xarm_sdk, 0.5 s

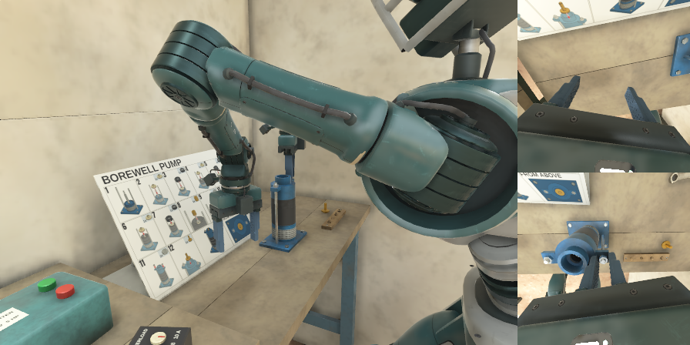R 447 -196 195, 2 -1 -100, 25 -97 2, 19. L 439 94 100, 1 -1 -100, -39 -92 0, 82. Base. Camera 37 639 410, 52 -83 -22, -85 -52 -3
right.set_servo_cartesian([446.8, -196.4, 194.5, 179.0, -0.7, 14.7])
right.set_gripper_position(146)
left.set_servo_cartesian([438.8, 93.8, 99.8, 179.9, -0.6, -22.7])
left.set_gripper_position(630)
base.move(0.0, 0.0, 0.0)

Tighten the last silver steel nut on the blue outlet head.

right.set_servo_cartesian([446.9, -196.2, 194.3, 178.7, -0.2, 14.7])
right.set_gripper_position(0)
left.set_servo_cartesian([438.8, 94.1, 99.9, 179.9, -0.6, -22.7])
base.move(-0.2, 0.0, 0.0)
